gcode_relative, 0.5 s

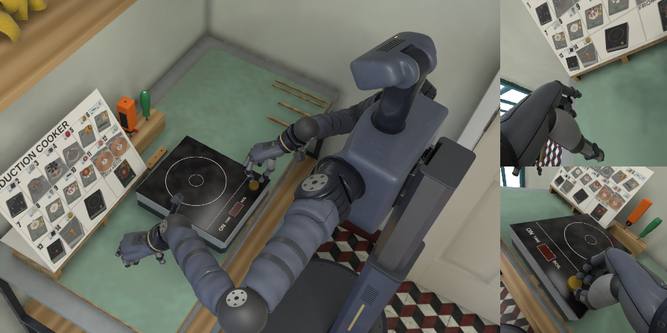R 337 59 936, -5 24 -97, 84 54 9, 13, tips 15 33 124, 24 61 125, 6 61 125, -10 41 66, -21 39 59. L 412 480 963, 0 0 -100, -88 -48 0, 71, tips 15 12 123, 16 -104 124, 6 -44 74, -10 -40 66, -21 -39 59. Base. Camera -142 923 2253, 31 -53 -79, -80 -59 8

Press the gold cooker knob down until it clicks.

T1 G91 G1 X0.0 Y-6.8 Z0.8 A6.3 B2.1 C-7.9 S11.3
T1 M100 (thumb) -0.6 -3.6 1.3
T1 M100 (index) 1.2 1.8 0.7
T1 M100 (middle) 0.5 3.1 1.5
T1 M100 (ring) 0.0 0.0 1.2
T1 M100 (little) -0.3 0.0 0.4
T2 G91 G1 X0.0 Y0.0 Z0.0 A0.0 B0.0 C0.0 S71.2
